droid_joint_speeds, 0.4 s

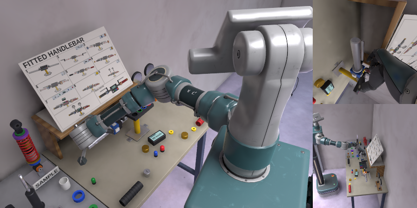R joints 81 30 -111 77 35 -93 46, 621 -285 178, -23 -82 -53, 97 -17 -17, 34, tips 15 13 109, 15 80 110, 6 44 74, -10 40 65, -22 41 58. Torso joints 770. Base. Camera 45 302 924, 38 -68 -62, -89 -46 -3

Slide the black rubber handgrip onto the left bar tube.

[0.02, 0.04, 0.05, 0.10, 0.02, -0.02, 0.05, 0.65, 0.000, 0.000, 0.000, 0.000, 0.000, 0.000, 0.000, 0.000, 0.000, 0.000, 0.000, 0.000, 0.001, -0.003, 0.003, 0.000, 0.000, 0.000, 0.000]
